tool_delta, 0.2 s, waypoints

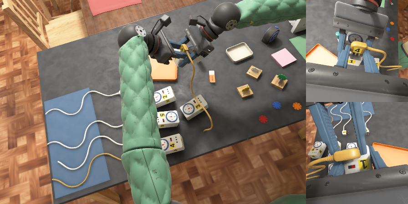R 26 722 562, -75 62 -25, -36 -6 93, 55. L 33 677 554, 68 66 30, 36 5 -93, 33. Camera 928, -8 88 47, 100 9 0

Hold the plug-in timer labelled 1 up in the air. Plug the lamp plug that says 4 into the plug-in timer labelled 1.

R500500500500500500487 L496499502500500500488
